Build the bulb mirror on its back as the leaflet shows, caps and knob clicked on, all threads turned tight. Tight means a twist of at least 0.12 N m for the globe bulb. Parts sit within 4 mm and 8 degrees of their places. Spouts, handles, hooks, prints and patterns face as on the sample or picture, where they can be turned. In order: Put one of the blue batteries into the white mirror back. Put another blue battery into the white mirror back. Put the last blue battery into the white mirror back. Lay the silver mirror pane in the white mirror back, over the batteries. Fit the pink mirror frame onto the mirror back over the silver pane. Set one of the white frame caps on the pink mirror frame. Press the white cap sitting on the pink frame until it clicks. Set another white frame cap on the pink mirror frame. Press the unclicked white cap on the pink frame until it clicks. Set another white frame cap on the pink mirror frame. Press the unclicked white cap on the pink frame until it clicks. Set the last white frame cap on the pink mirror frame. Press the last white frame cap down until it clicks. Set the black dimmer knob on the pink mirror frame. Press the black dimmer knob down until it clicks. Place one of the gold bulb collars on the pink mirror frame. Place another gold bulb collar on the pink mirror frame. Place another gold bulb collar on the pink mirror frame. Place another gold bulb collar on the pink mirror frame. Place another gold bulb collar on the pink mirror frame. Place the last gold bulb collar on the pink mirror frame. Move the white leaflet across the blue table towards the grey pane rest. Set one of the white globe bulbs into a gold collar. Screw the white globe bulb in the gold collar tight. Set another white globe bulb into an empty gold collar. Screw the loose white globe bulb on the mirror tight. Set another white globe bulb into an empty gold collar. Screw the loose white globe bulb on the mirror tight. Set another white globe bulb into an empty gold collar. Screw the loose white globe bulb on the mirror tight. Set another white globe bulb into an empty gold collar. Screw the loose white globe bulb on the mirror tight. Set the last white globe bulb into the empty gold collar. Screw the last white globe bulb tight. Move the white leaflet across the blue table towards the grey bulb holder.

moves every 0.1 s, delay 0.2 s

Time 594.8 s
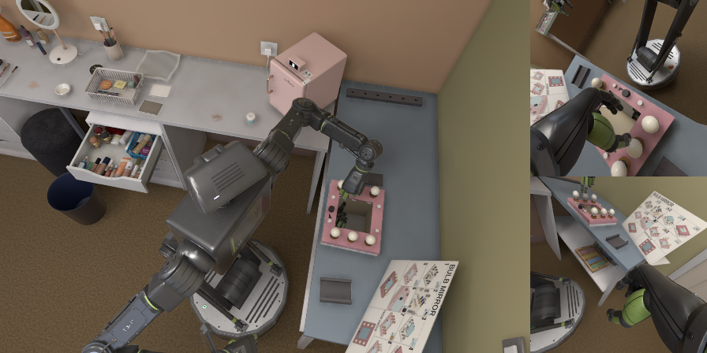C560 R486830284496597526596496529027t515518624i515575626m506543574r490540566l479539559e392785271 L586826423518596519556474578047t516484624i524423625m506422625r490460566l479461559e537777476

L515477453485480503500
L515476452485481503500
L515476452486481503500
L515476453487481502500
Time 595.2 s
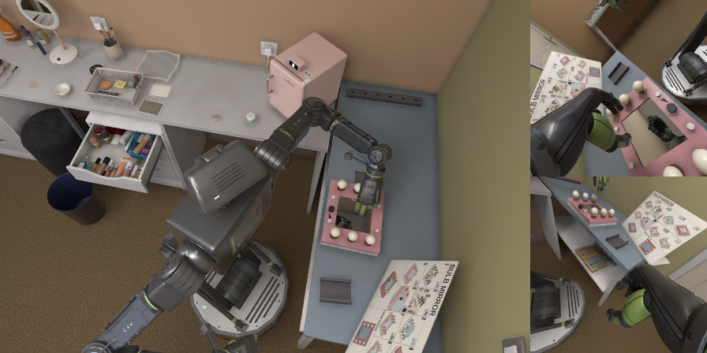C560 R486830284496597526596496529027t515518624i515575626m506543574r490540566l479539559e392785271 L594815399509600501528496596047t516484624i524423625m506422625r490460566l479461560e546772473

L516477452488482502500
L516478451490483502500
L517478450491484503500
L517478451493484503500
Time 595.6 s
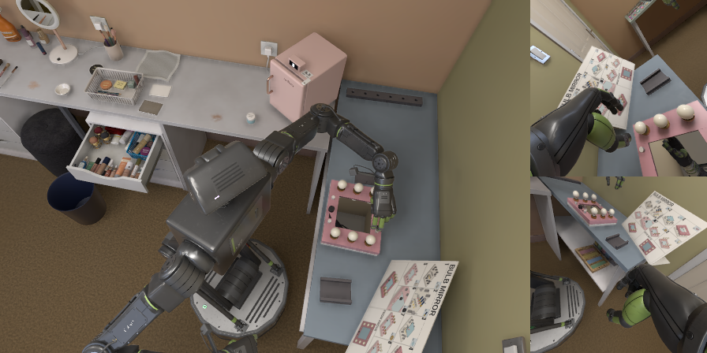C560 R486830284496597526596496529027t515518624i515575626m506543574r490540566l479539559e392785271 L601805379507599486501514599047t516484624i524423625m506422625r490460566l479461560e553774468

L518478451494485503500
L518478451494485503500
L518479451495486503500
L517480451496486502500
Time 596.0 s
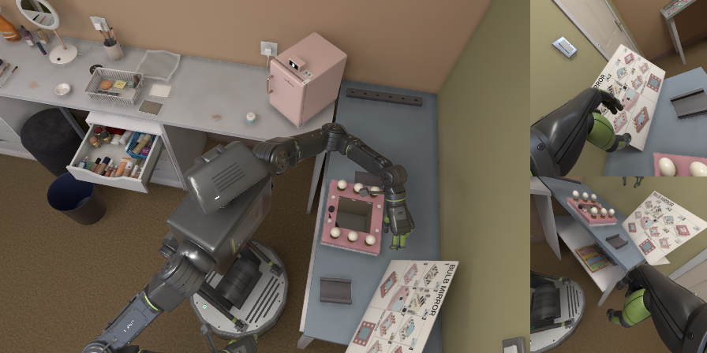C560 R486830284496597526596496529027t515518624i515575626m506543574r490540566l479539559e392785271 L608797361506598479480522596047t516484624i524423625m506422625r490460566l479461560e564782452

L517481451497486501500
L517482451498486501500
L517482451499486500500
L517484450502485500500
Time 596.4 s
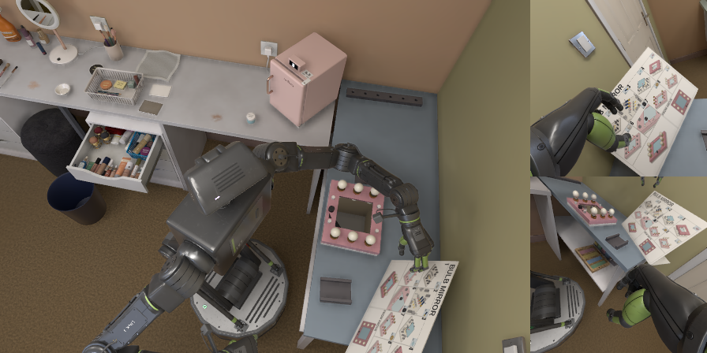C560 R486830284496597526596496529027t515518624i515575626m506543574r490540566l479539559e392785271 L617788337507596475457526587047t516484624i524423625m506422625r490460566l479461560e573785432

L516488449506484500500
L513493450509484502500
L511497453512483506500
L509499458513482508500
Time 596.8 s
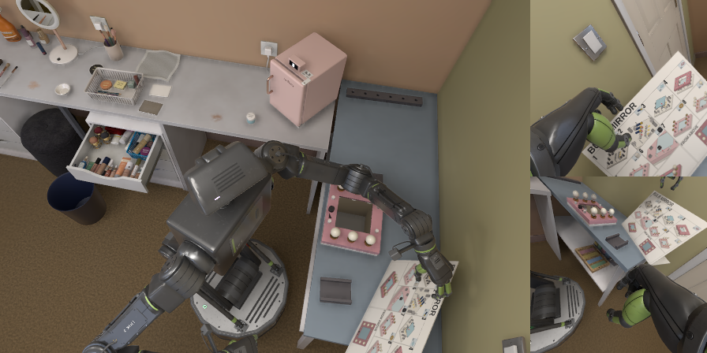C560 R486830284496597526596496529027t515518624i515575626m506543574r490540566l479539559e392785271 L625782316509598482438520576047t515484624i524423625m506422625r490460566l479461560e580779407

L506501465513484509500
L504503473511487508500
L503505483507491506500
L502505491504495503500
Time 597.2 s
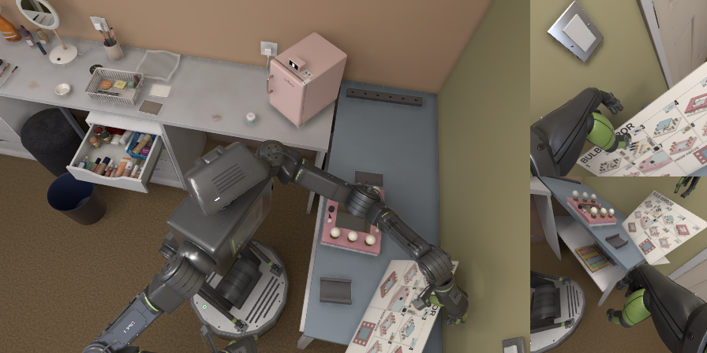C560 R486830283496597526596496529027t515518624i515575626m506543574r490540566l479539559e392785271 L628783300498600499422499563047t515484624i524423625m506422625r490460566l479461560e578765379

L501503497502497501500
hold
L499500501500500500500
hold
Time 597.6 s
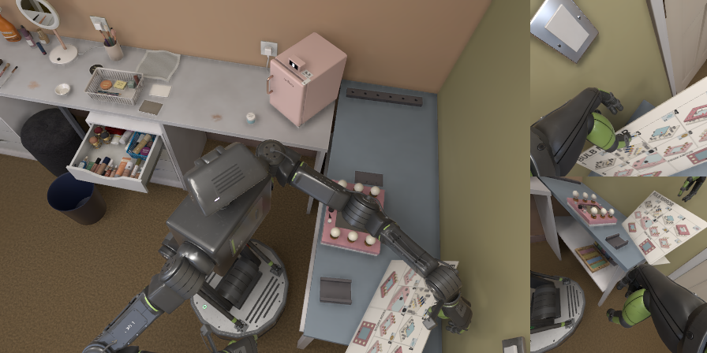C560 R486830283496597526596496529027t515518624i515575626m506543574r490540566l479539559e392785271 L629785295491599506417489554047t515484624i524423625m506422625r490460566l479461560e574756367

hold
hold
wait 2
L499499504
hold
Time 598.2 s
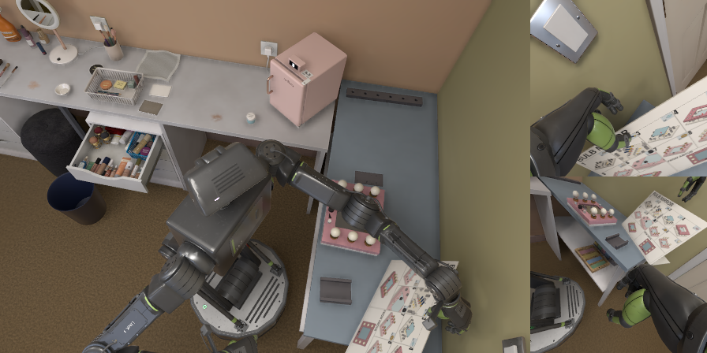C560 R486830283496597526596496529027t515518624i515575626m506543574r490540566l479539559e392785271 L629785295491599506417489554047t515484624i524423625m506422625r490460566l479461560e573756367

L500499503
hold
hold
hold
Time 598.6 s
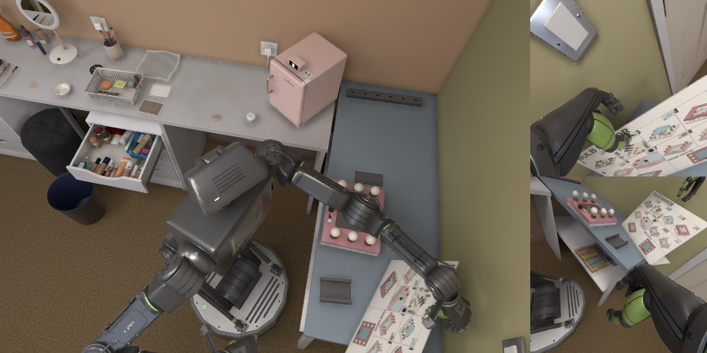C560 R486830283496597526596496529027t515518624i515575626m506543574r490540566l479539559e392785271 L629785295491599506417489554047t515484624i524423625m506422625r490460566l479461560e574757367

Le502495502
Le504491505
Le505487506
Le504487506
Re500500500 Le503488504
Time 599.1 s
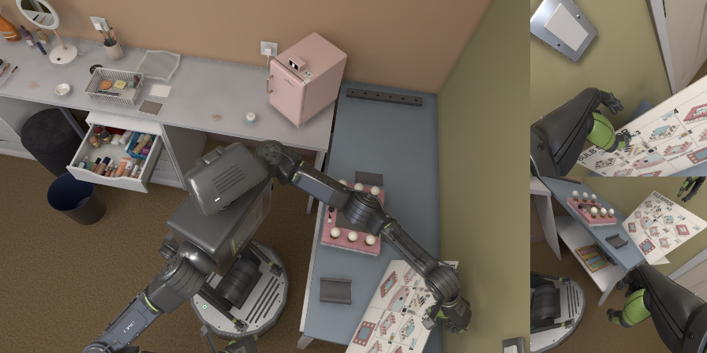C560 R486830283496597526596496529027t515518624i515575626m506543574r490540566l479539559e391785271 L629785295491599506417489554047t515484624i524423625m506422625r490460566l479461560e575755369

Re500501500 Le502487504
Re500501500 Le502486504
L500499502e501486504
Le500487503
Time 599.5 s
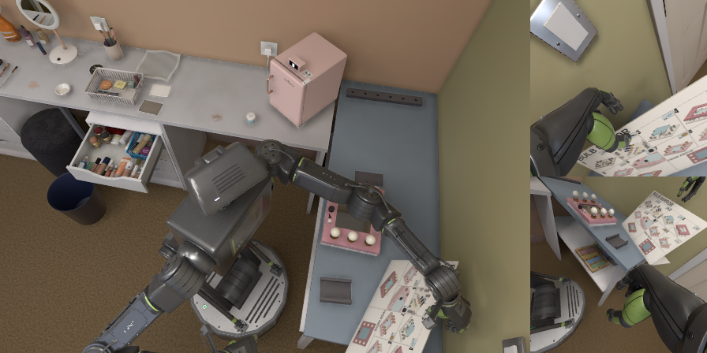C560 R486830283496597526596496529027t515518624i515575626m506543574r490540566l479539559e391785271 L629785295492599506417490554047t515484624i524423625m506422625r490460566l479461560e576749371

L500499503e501487501
Le500491501
hold
hold
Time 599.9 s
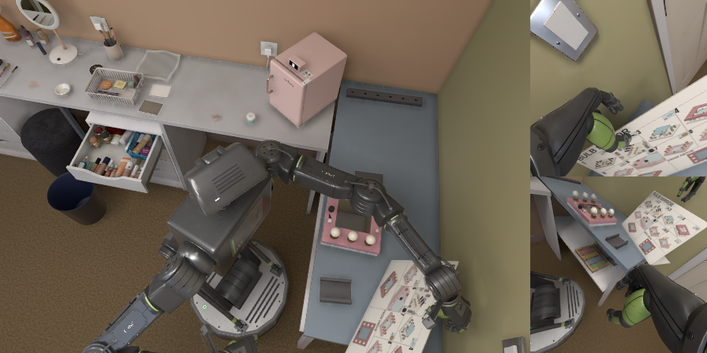C560 R486830283496596526596496529027t515518624i515575626m506543574r490540566l479539559e391785271 L629785295491599506417489554047t515484624i524423625m506422625r490460566l479461560e577744373

hold
hold
L501505501t500495500i500505500m500504500
L501512500m500509500
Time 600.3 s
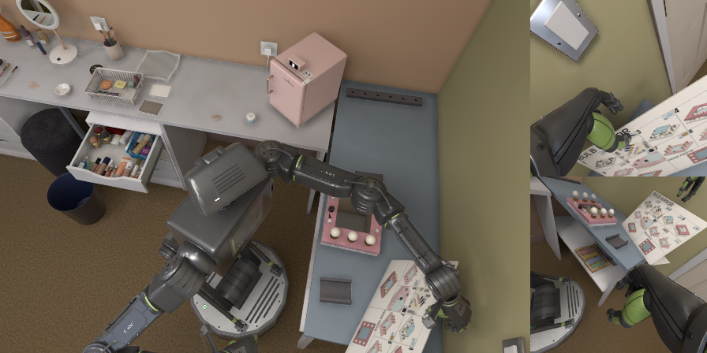C560 R486830283496597526596496529027t515518624i515575626m506543574r490540566l479539559e392785271 L629785295491599506417490554047t515484624i524423625m506422625r490460566l479461560e577743373

L500516501i500505500m500504501
L498517503500500501500t499496500i500505500m500504500
L495516505m500503500
L493514506t500497500
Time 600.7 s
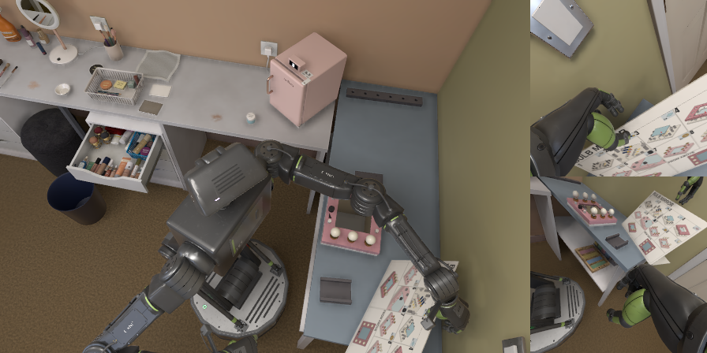C560 R486830283496597526596496529027t515518624i515575626m506543574r490540566l479539559e392785271 L629789295491599506417490554037t516480624i524428625m506429625r490460566l479461560e577745373

L493513507i500501500m500501500
L494510506t501490498i499506499m500504499r500500498l500500499
L497505504t500497500i500502500m500502500r499500500l501500500
L498501502t501490498i500505499m500505499r500500498l500499498
